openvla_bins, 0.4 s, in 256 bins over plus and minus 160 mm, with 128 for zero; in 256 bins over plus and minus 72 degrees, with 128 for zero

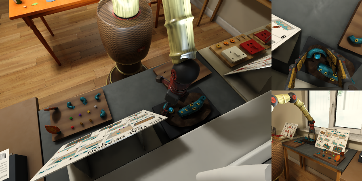R 162 78 682, 2 50 87, 59 -71 39, 78. Camera 694, -2 -51 -86

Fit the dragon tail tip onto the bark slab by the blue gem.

128 131 133 129 128 128 133
